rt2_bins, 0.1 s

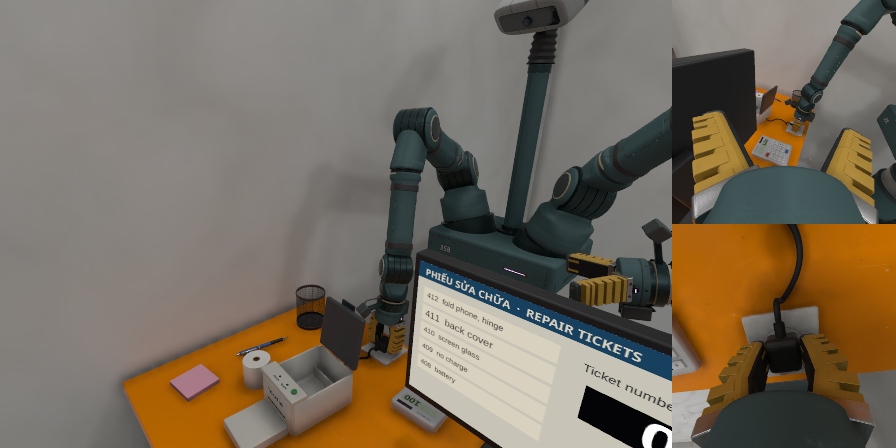R 530 -50 776, 13 0 -99, 1 -100 0, 34. L 505 298 1084, 34 -93 -15, -94 -34 -3, 87. Camera 1150 456 1356, -63 -70 -32, -75 66 1

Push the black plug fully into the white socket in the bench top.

0 127 128 131 128 128 128 48 128 128 128 128 128 128 1
